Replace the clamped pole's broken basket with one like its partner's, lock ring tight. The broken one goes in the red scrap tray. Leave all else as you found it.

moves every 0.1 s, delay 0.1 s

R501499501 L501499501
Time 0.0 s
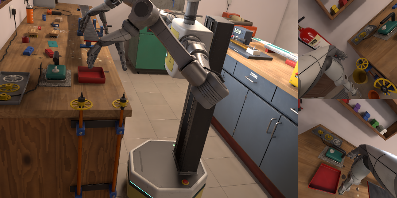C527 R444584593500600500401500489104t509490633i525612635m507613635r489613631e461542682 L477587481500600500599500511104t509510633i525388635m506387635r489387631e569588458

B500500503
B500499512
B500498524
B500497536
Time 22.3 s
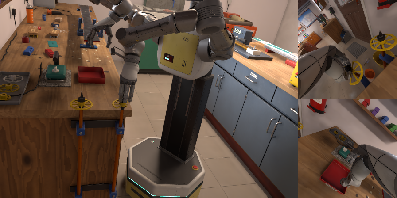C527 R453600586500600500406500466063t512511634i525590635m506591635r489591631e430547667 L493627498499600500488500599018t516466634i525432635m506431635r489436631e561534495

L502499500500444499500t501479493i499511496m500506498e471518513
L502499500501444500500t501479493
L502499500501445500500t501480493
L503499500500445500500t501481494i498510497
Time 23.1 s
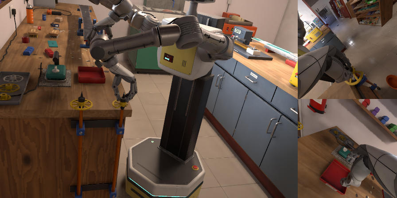C527 R453600586500600500406500466063t512511634i525590635m506591635r489591631e430547667 L493627498500600499401500486019t516467634i525432635m506432635r489436631e547552497

L503499501501444501500t501480493
L503499501501444501500t501480494i498510497
L503499501501445501500t501481494i498509497
L503499501501444501500t501481494
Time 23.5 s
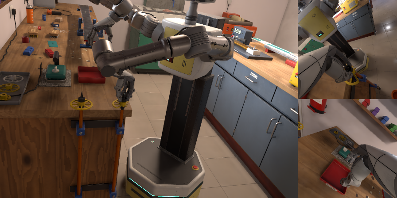C527 R453600586500600500406500466063t512511634i525590635m506591635r489591631e430547667 L494627497500600499440499420018t516467634i526433635m506432635r489436631e556557489

L503499501501444501500t501482494i498508497m500505498
L502499501501444502500t501482494
L502499501500444502500t501482494
L502499502500444502500t501480493i499510496m500506498
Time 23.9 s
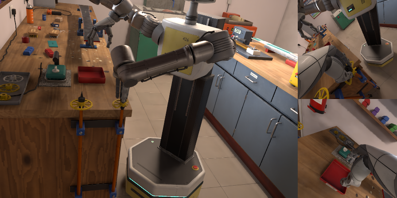C527 R453600586500600500406500466063t512511634i525590635m506591635r489591631e430547668 L494627498501600499514499401019t516467634i525433635m506432635r489436631e575555480

L502499502501449502500t501478493i499512496m500507498
L502499501501458502500t501477492
L501499501500471502500t501475491i498513496m500509497r500501500
L501499501500486501500t501476492
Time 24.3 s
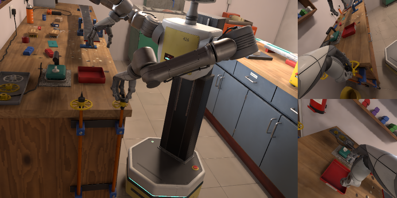C527 R453600586500600500406500466063t512511634i525590635m506591635r489591631e430547668 L494627498501600500575499434018t516466634i525433635m506431635r489436631e591547478

Lt501477492
L501499501t501479492i498512496m500508497
Lt500486496i499508498m500506498
Lt500493498i499504499m500503499
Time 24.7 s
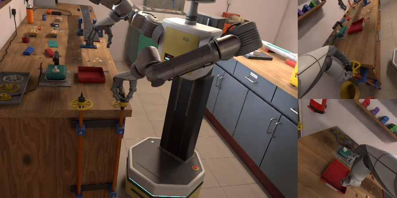C527 R453600586500600500406500466063t512511634i525590635m506591635r489591631e430547667 L494627498500600500583500444018t516466634i525433635m507431635r489437631e593545479

Lt500499500i500501500m500501500
L501499501500508500500t500500499i500499500m500499500r500499500
L501499500500520500500t500500499
L501500500500533500500i500499500m500499500r500498500
L501500500500545500500t500500501i500499500m500499500r500498500e466522501
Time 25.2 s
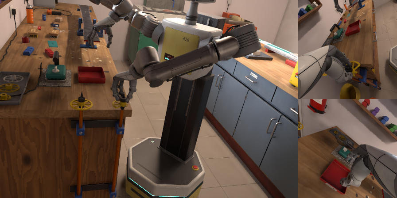C527 R453600586500600500406500466063t512511634i525590635m506591635r489591631e430547667 L494626498500600500575500434022t515469634i525431635m507430636r489436631e592548478

L501500500500553500500t499504500i500496499m500495499r500494500
L500499501500556500500t499508500i500492499m500492499r500489500
L500499501499555500500i500494500m500494500r500489500
L500499501499555499500m500498500
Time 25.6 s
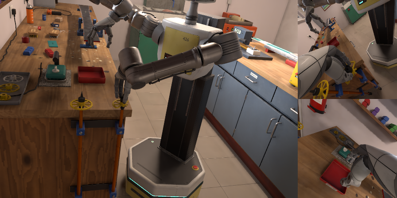C527 R453600586500600500406500466063t512511634i525590635m506591635r489591631e430547667 L494627498499600500515500401030t515472634i525426635m507425635r489429631e577556479

L501499501499556499500
L500499501499556499500e452501528
L500499501498556499500
L501499501498555499500
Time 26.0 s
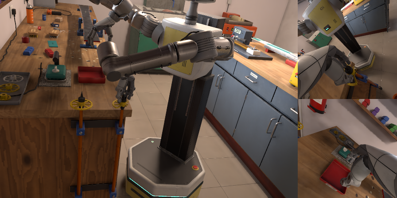C527 R453600586500600500406500466063t512511634i525590635m506591635r489591631e430547667 L494627498499600501433500426037t514476634i525423635m507422635r489422631e554558490

L501498501498555499500e475483525
L501499500499556500500e480472526
L501499500499556500500
L501498500498556500500
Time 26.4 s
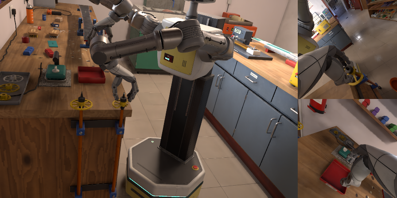C527 R453600586500600500406500466063t512511634i525590635m506591635r489591631e430547667 L493627498499600501401499486037t514476634i525423635m507422635r489422631e547551497

L501498500498555500500
L501498500499555500500
L502499501499556500500e514475501
L502499501499556500500
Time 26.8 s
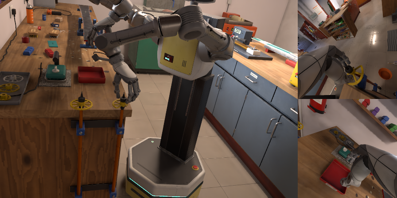C527 R453600586500600500406500466063t512511634i525590635m506591635r489591631e430547667 L493627498500600500420500560037t514476634i525423635m507422635r489422631e549541500

L502498501500555500500e527485488
L501498501500555500500
L502499500500555501500
L502499500500555501500
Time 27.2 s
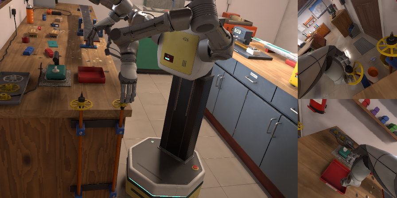C527 R453600587500600500406500466063t512511634i525590635m506591635r489591631e430547667 L493627498501600500487500599037t514476634i525423635m507422635r489422631e560533497

L503499500500555501500e546499477
L503499500501555501500
L502499500501554500500
L502499500501551500500e543514480
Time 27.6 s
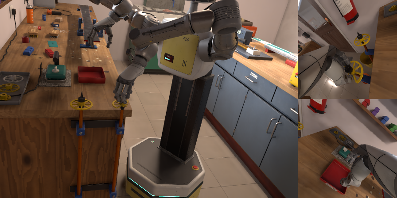C527 R453600586500600500406500466063t512511634i525590635m506591635r489591631e430547667 L494627498501600499561500580037t514476634i525423635m507422635r489422631e578532488

L502500500501547501500
L502499499501540501500
L501498498501530502500
L500498498502516502500
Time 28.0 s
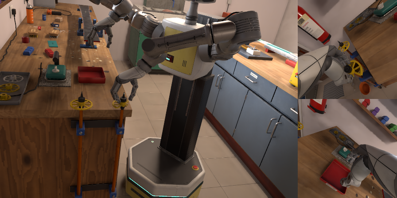C527 R453600586500600500406500466063t512511634i525590635m506591635r489591631e430547667 L494627499501600498597499524037t514476634i525423635m507422635r489422631e593538482

L501500499502505501500
hold
hold
L501499501t500499500i500502500m500502500r500503500
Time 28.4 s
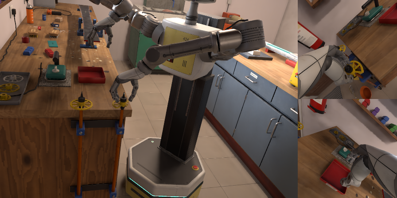C527 R453600586500600500406500466063t512511634i525590635m506591635r489591631e430547667 L494627498500600499600500510037t514476634i525423635m507422635r489422631e596542479

L501499501500498500500t501495500i500505500m500505500r500506500
L501499501500499500500t501492500i500508500m500508500
Lt501491500i500504500m500504500r500505500
L501499500500501500500t500498500i500504500m500504500r500505500
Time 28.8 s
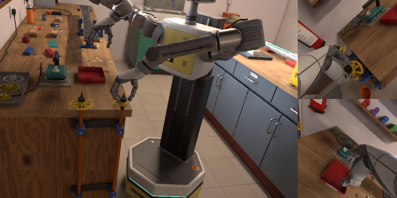C527 R453600586500600500406500466063t512511634i525590635m506591635r489591631e430547667 L494626498500600500599500511028t515472634i525428635m507427635r489428631e596542480

Lt500498500i500503500m500504500
Lt500493498i499504499m500502499r500504500
L501499500500498500500t502475491i498514495m499507497
L501500501500488500500t505460481i497522490m499511494
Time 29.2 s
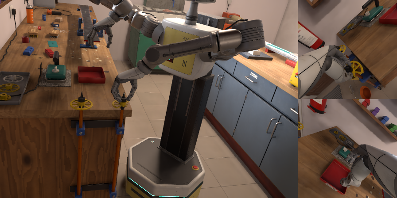C527 R453600586500600500406500466063t512511634i525590635m506591635r489591631e430547667 L494626498500600500599500510021t516468634i525431635m507430635r489433631e596542479

L501499501500476500500t504463483i497521491m499511495
L501499501500463500500t504466484i497520492e477484511
L500499500500454500500t503468485i497519492m500511496
L500498500500448500500t503469486
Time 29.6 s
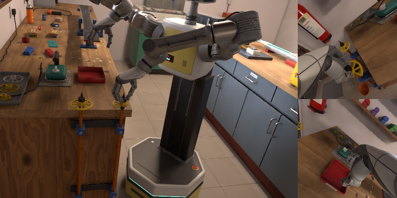C527 R453600587500600500406500466063t512511634i525590635m506591635r489591631e430547667 L494627499500600501588500547017t516464633i525433635m506430634r489434631e588536484

L500498500499446500500t502471487i497518493m500510496
L500499500499444499500t502474489i497516494m500509496
L501499500499443499500t501476490i498515495m500508497e448500524
L502499499500444499500t501477491i498514495
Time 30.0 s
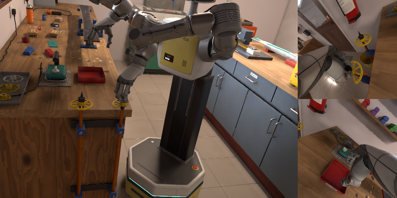C527 R453600587500600500406500466063t512511634i525590635m506591635r489591631e430547667 L493626499499600501540500592017t516465633i525433635m506430634r489434631e573534489

L502499499500444499500t501478491i498513495
L502499500500445499500t501478492e461511520
L503499500500445500500t501478492i498513496
L503499500500444500500t501476491i498514495
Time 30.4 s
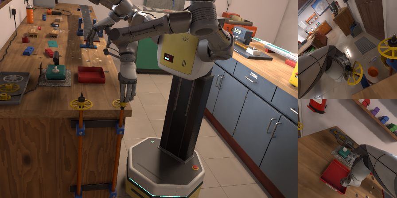C527 R453600586500600500406500466063t512511634i525590635m506591635r489591631e430546667 L493626498500600500454500589018t516465633i525433635m507430635r489434631e553537498

L503499500500444500500t501473490i497516495m499510497
L503499500501445499500t501473490r500503500e483523504
L503499501501445500500t501473490
L503499502501445500500t501475491i498514495m500508497
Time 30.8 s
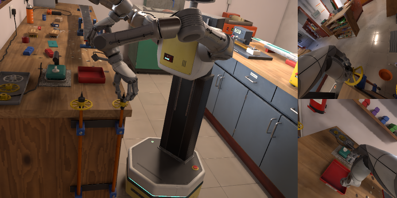C527 R453600586500600500406500466063t512511634i525590635m506591635r489591631e430547667 L493626498500600499408500539017t516466633i525434635m506431635r489435631e547544499

L503499502501445501500t500477492i498513495
L503499502501445501500t500478493i498512496m500507498e509520485
L503499502501444501500t500479493i498511496
L502499502501444501500t500480494i499510497m500506498
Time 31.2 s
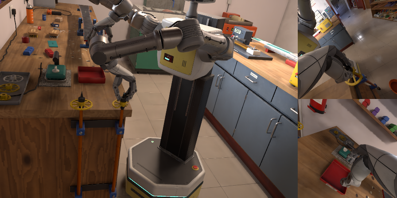C527 R453600586500600500406500466063t512511634i525590635m506591635r489591631e430547667 L494626497500600499407500462018t516467634i525434635m506432635r489437631e549553495

L502500502501444501500t500481494i499509497
L502500502501444501500t499482494m500505498
L502499501501445502500t499483495i499507498e543496477
L502499501501444502500t499483495
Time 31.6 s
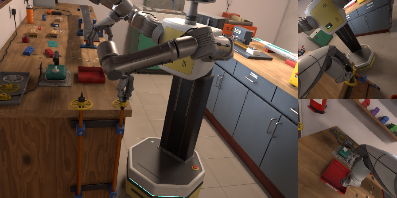C527 R453600586500600500406500466063t512511634i525590635m506591635r489591631e430547668 L494626498501600499471499404018t516467634i525434635m507432635r489437631e566555484

L501499501501443502500t499483495
L501500501501443502500t499483494
L501499501501445502500t499483495
L501499501501452502500t499483495
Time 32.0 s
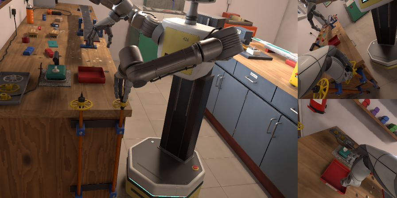C527 R453600586500600500406500466063t512511634i525590635m506591635r489591631e430547668 L494626498501600499539499408018t516467634i526434635m507432635r489437631e581550480

L501499501500460502500t499482494i498509497
L501499501500475502500t499482494
Lt499483495i498508497
L501499500500498501500t499484495
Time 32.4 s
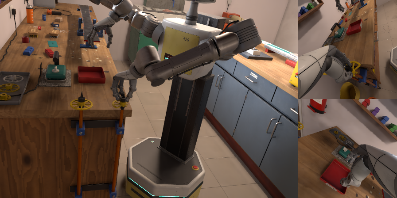C527 R453600586500600500406500466063t512511634i525590635m506591635r489591631e430547667 L494626498500600500582500442018t516467634i525434635m507431635r489437631e592543480

Lt498488496i499505498m500504498
Lt498490498m500504499
Lt499496499i500502499m500502499
L501499501500502500500t500501500i500501500m500501500
L501500501500511500500i499500500m500499500r500499500
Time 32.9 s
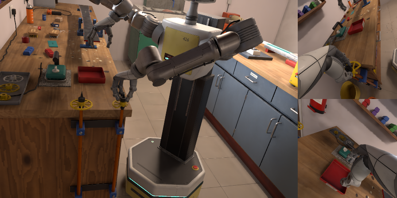C527 R453600586500600500406500466063t512511634i525590635m506591635r489591631e430547667 L494626498500600500583500444019t516467634i525433635m507431635r489437631e593542480

L501500500500523500500i500499500r500498500
L501500500500537500500t500500499i500499500m500499500r500498500e475521498
L500500500500548500500t500501500i500498500m500498500r500497500
L500499500500554500500t499506500i500493500m500494500r500493500
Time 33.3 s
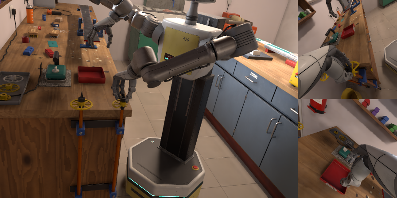C527 R453600586500600500406500466063t512511634i525590635m506591635r489591631e430547667 L494626498500600500562500422023t515469634i525431635m507429636r489436631e588548479

L500499500500556499500t499507501i500492500m500493500r500489500
L500499501499556499500m500495500r500489500
L500499501499556499500m500499500
L501499501499555499500e450505526
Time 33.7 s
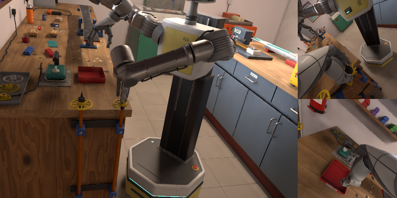C527 R453600586500600500406500466063t512511634i525590635m506591635r489591631e430547667 L494626498499600500489500401036t514475634i525423635m507422636r489425631e569555482

L501499501499556499500
L500499501499556500500
L500499501499556499500
L501498500498556499500e477484524
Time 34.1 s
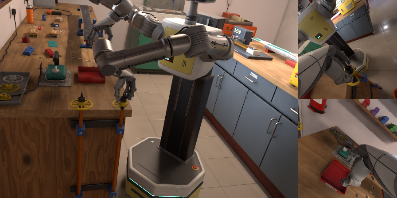C527 R453600586500600500406500466063t512511634i525590635m506591635r489591631e430547667 L494626498499600501422500437037t514476634i525423635m507423636r489422631e553556491

L501499500498556500500
L501498501499555500500
L502499501499556500500
L501498500498556500500
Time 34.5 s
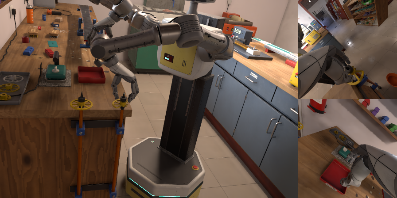C527 R453600587500600500406500466063t512511634i525590635m506591635r489591631e430547667 L493626498500600501402500520037t514476634i525423635m507423636r489422631e547546499

L501498500499556500500e511473504
L501498501499556500500
L502498501499555501500
L502499500500555501500
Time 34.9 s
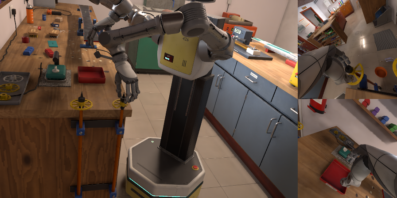C527 R453600586500600500406500466063t512511634i525590635m506591635r489591631e430546667 L493626498500600500438500579037t514476634i525423635m507423636r489422631e551537500

L502499500500555500500
L502499500500555500500e538489483
L502499501500555501500
L502499501500555501500
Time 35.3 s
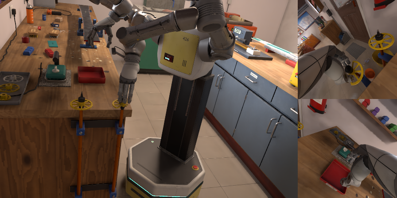C527 R453600586500600500406500466063t512511634i525590635m506591635r489591631e430547667 L493626498501600500513500599037t514476634i525423635m507423636r489422631e565531494

L503499500500555501500
L503499499501553500500e547511478
L503499500501550500500e540510483
L502499500501544501500
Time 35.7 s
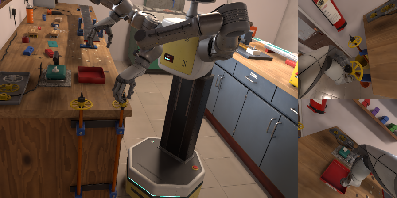C527 R453600586500600500406500466063t512511634i525590635m506591635r489591631e430547667 L494626499501600499584499554037t514476634i525423635m507423636r489422631e588533485

L501499499502537501500
L500499498502525501500
L500499498502512502500
hold
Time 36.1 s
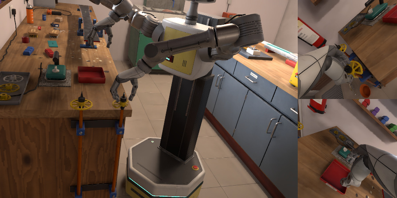C527 R453600586500600500406500466063t512511634i525590635m506591635r489591631e430547667 L494626498501600499599499511037t514476634i525423635m507423636r489422631e596541480

L501499500
hold
L501499500500499500500t501495500i500503500m500504500r500504500e498498501
L501499499t501493500i500507500m500506500r500507500e497497502
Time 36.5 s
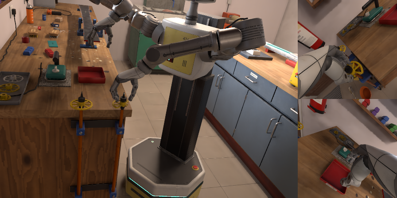C527 R453600586500600500406500466063t512511634i525590635m506591635r489591631e430547667 L494626498500600500599500510037t514476634i525423635m507423636r489422631e596541480

Li500510500e498499501
Lt501495500i500505500m500506500r500505500
Lt501496500i500504500m500505500r500505500
Lt500493498i499504499m500502499r500506500
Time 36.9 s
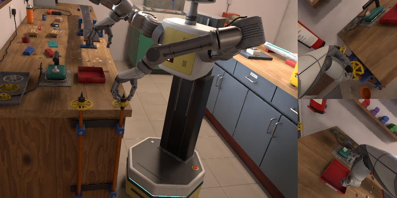C527 R453600586500600500406500466063t512511634i525590635m506591635r489591631e430547667 L494626498500600500599500511023t515469634i525431636m507430636r489429631e596540480

Lt502480493i498512496m500504497
Lt503470488i497517494m499508496
L501499501500494500500t502475490i498515494m499507497
L501499501500483500500t502474490i498517494m500509497r500502500
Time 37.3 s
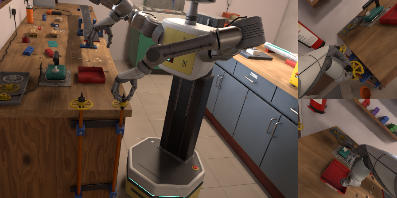C527 R453600586500600500406500466063t512511634i525590635m506591635r489591631e430547667 L494626498500600500599500511018t516466634i525432635m507431635r489435631e596540480

L501500501500470499500t502476491i498516494m500508497e480483511
L501499501500459499500t501483494i498512496m500506498e474488511
L501499500499452500500t501482494i498513496m500507498
L501499500499448500500t501480493
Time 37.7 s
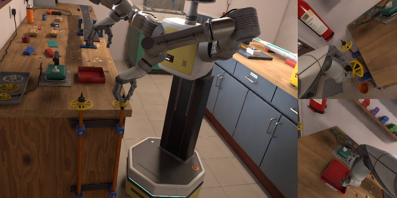C527 R453600587500600500406500466063t512511634i525590635m506591635r489591631e430547667 L494626498500600501589499546018t516466633i525432635m506431635r489437631e589534484

L501499500499445500500t501477492i498515495m500508497
L501499500499444499500t501478492i498514495m499507497e448497524
L501499500499445499500t501480493
L501499500500445499500t501480494i498513496
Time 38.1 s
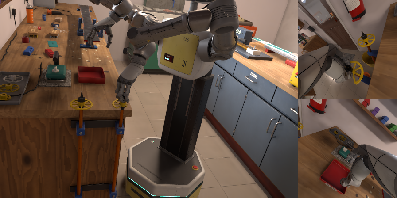C527 R453600587500600500406500466063t512511634i525590635m506591635r489591631e430547667 L494626498499600501532500595018t516466634i525433635m507431635r489437631e571531492

L502499499500444500500t501480494i498512496m500506498e459512519
L502499499500445500500t500480493e463512519
L502499500499445500500t500481493
L503499500500445500500t500481494i499511497
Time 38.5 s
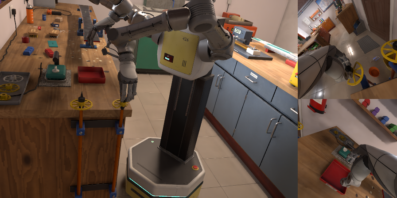C527 R453600586500600500406500466063t512511634i525590635m506591635r489591631e430547667 L493626498499600500455499589018t516467634i525433635m506431635r489437631e555534499

L503499500500445500500t500482494
L503500500501445500500t500481494
L503499500501445500500t500482494i498510496m500505498e491527495
L503499500501446500500t500483495i498509497
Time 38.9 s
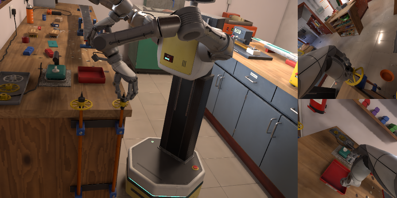C527 R453600586500600500406500466063t512511634i525590635m506591635r489591631e430547667 L493626498500600500405500531018t516467634i526433635m506431635r489437631e547544500

L503499500500445500500t500484495
L503500500500445501500t500484495
L503500500500445501500t500483495
L503499500501445501500t500483495e527510477
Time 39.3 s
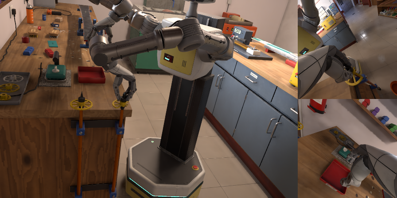C527 R453600586500600500406500466063t512511634i525590635m506591635r489591631e430547667 L494626498501600499411500455018t516467634i525434635m507432635r489437631e549553495

L503499500501445501500t500483495
L503500500500444501500t500482495
L502499501500444501500t499483495m500504499
L502499501500444502500t499483495
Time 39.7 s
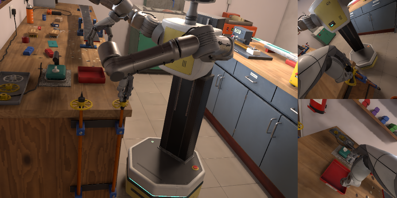C527 R453600586500600500406500466063t512511634i525590635m506591635r489591631e430547668 L494626498501600499478499402018t516467634i525434635m507432635r489437631e567554484

L502499501500444502500t499483495
L502499501500444502500t499484495i499508497
L502499501500447502500t499485495
L502499501500455502500t499485495
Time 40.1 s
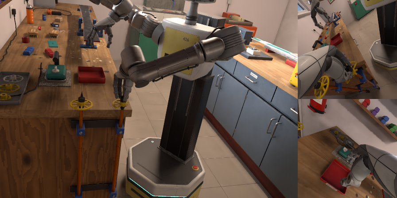C527 R453600586500600500406500466063t512511634i525590635m506591635r489591631e430547668 L494626498502600500546499411018t516467634i525434635m507431635r489437631e583549480

L502499501500466502500t499484495
L502499501500482502500t499482494i498510497m500505498
L502499501499494502500t499481494m500506498
Lt499480494i498511497r500501500
